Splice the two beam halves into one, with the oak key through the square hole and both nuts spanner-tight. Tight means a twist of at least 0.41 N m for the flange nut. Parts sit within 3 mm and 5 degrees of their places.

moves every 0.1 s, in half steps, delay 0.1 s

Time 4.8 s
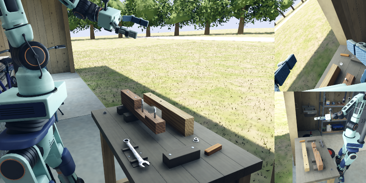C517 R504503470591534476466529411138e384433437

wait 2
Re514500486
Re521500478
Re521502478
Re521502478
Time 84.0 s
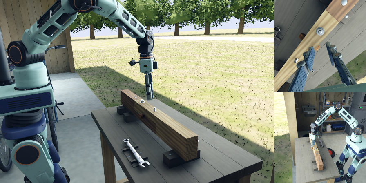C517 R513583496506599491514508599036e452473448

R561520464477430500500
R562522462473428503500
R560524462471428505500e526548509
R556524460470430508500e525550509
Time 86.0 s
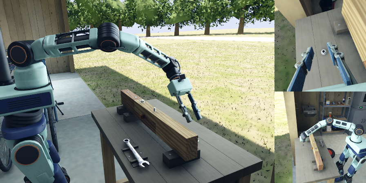C517 R557599462528573438409500459042e469509466

hold
R499502502500500500500
R500510500e499508497
R500526500e499524497
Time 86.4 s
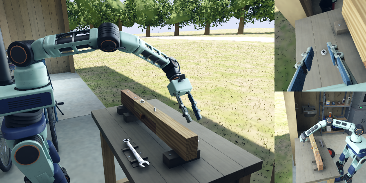C517 R557599462528573437409500459042e469510466

R500540500e500538500
R500546500e500544500
R500544500e500542500
R500534500e500534500
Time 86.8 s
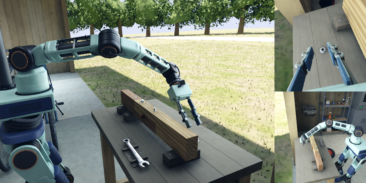C517 R557607462528573437409500459042e469517466

R500516500e499520497
hold
hold
hold
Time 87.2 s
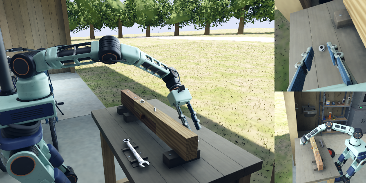C517 R556611462528573437409500459042e469522466

hold
R504518489500500500490
R508534477
R509538475
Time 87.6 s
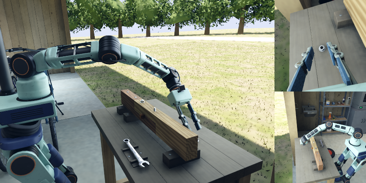C517 R557612462528573437409500459039e469523466

R509528482
R504520489
R503512492
R501506496
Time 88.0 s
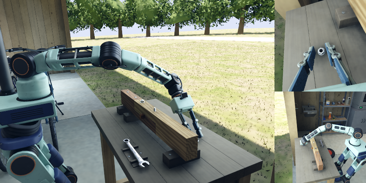C517 R558619457528573437409500459032e469528465

hold
hold
R500500500500500500468
hold
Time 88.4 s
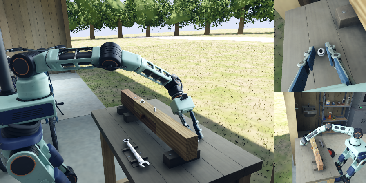C517 R559620457528573437409500459032e469529465

hold
hold
hold
hold
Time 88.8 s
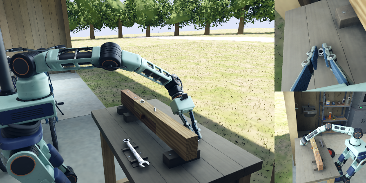C517 R559620457528573437409500459016e469529465

hold
hold
R497476501
R493450502
R479426505502498501500e489444464
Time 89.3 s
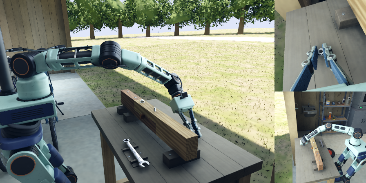C517 R558616457528573437409500459016e469527465

R464414511502496501500e481430451
R450408514500494500500e475416457
R440410519499494502500e469408468
R431422520499494502500
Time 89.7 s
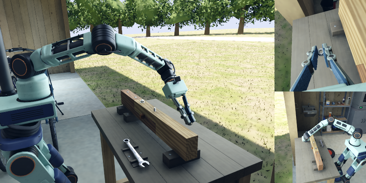C517 R550598460531573439411501455016e465511456

R422432522499494502500
R412446526499496502500
R409460530499496502500
R412474528499496502500
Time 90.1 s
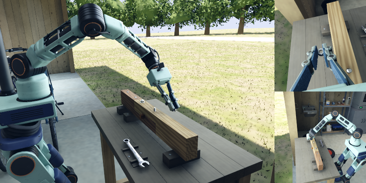C517 R532584465535573441413501450016e457493450

R420486523499496502500
R438496519
R457500513501498503500
R473502510
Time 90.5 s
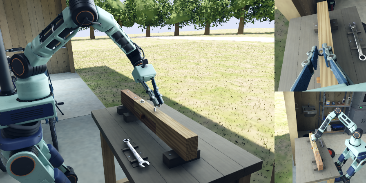C517 R517581470536573442415501448016e451484449

R483500505
R492500504
hold
hold
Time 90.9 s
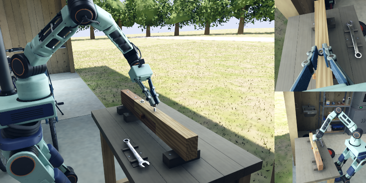C517 R514581471536573442415500447016e449482448

hold
R500502500
R500504500
R500506500498500499500
R500508500
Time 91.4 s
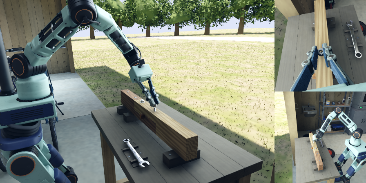C517 R514582471536573442415500447016e450483448

R500508500
R501506498
R501506498
R500506500
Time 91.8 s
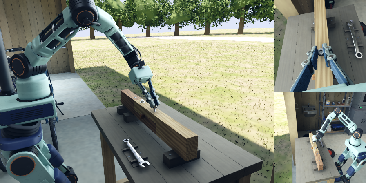C517 R514583471536573442415500447016e451484449

R500508500
R500508500
R500508500
R500508500
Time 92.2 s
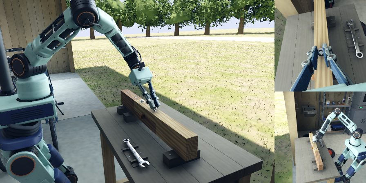C517 R514585471536573442415500447016e451485449

R500506500
hold
R500502500
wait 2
R500502500500500500514
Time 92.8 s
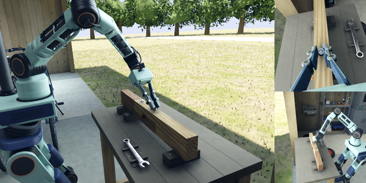C517 R514585471536573442415500447016e452485449

hold
hold
hold
R499496502503492510500
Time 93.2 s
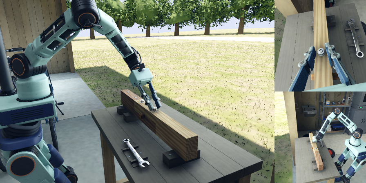C517 R514586471536573442415500447030e452486449

R499490504507480524500
R499486502512466538500
R500488500518450551500
R501492498525438555500
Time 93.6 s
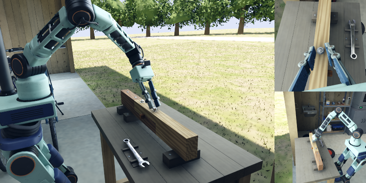C517 R514584471529583453428487432030e449484444

R501498496530432553500
R504504495530434547500
R505508493528440535500
R504510495525450526500
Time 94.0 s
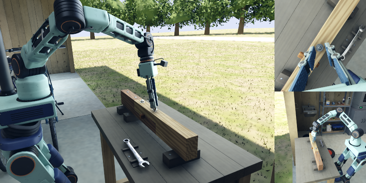C517 R514584470510598483474486404030e444490427

R502510494521462518500
R501510498513474511500
R500508500509484505500
R500506500504492501500
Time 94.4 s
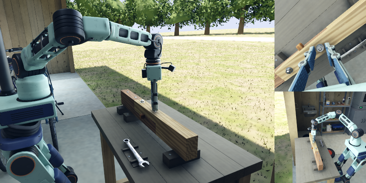C517 R514586470500600498501498400030e444499420

hold
R500502500500500500500
hold
hold
R500500500500500500496
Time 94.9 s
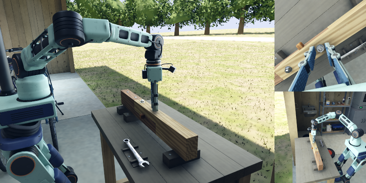C517 R514586470500600500503500400030e444501419

R500500500499500502470
hold
hold
hold
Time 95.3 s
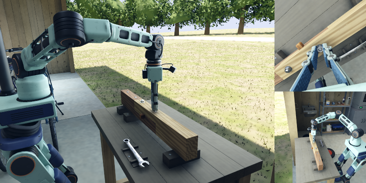C517 R514586470499600499503500400016e445501420

R500500500500504500500
R500500500500516500500
R500500500500532500500
R500500500500566500500
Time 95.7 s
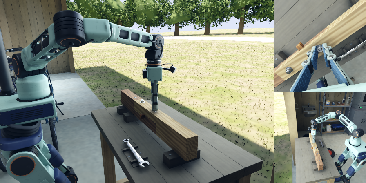C517 R514586470499600500498500400016e445501420

R500500500500596500500
R500500500500610500500
R500500500500614500500
R500500500498614499500
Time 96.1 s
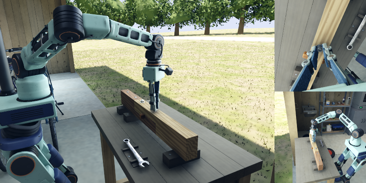C517 R514586470499600500439499421016e444496422

R501500498498610499500
R501500498500612500500
R501500498500614500500
R501500498500614500500
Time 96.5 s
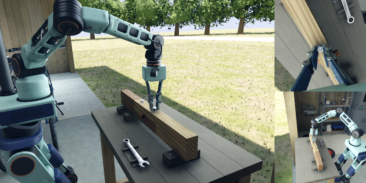C517 R514586470499600500400499494016e443490426

R501500498500612500500
R501500498500612500500
R501500498499612502500e496470535
R501500498499612502500
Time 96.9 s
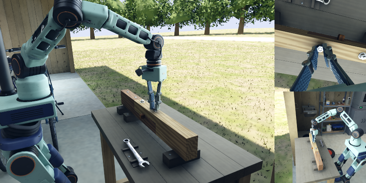C517 R514586470500600500430499571016e442484431

R501500498498614499500e498484518
R498500499498612499500e501496504
R498500499500614500500e501498503
R498500499500612500500e500500500
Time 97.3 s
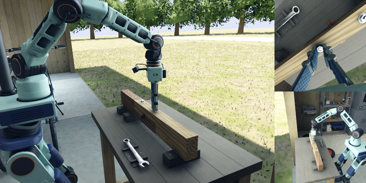C517 R514586470500600500507500600016e442481435

R498500499499614502500e501500503
R498500499499612502500e501498504
R498500499500612500500e500500500
R498500499500612500500e501502498
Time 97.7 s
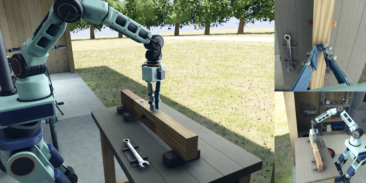C517 R514587470499600500580501560016e442480436

R500500500500612500500e501500503
R500500500500614500500e500500500
R500500500500604500500
R500500500500566500500
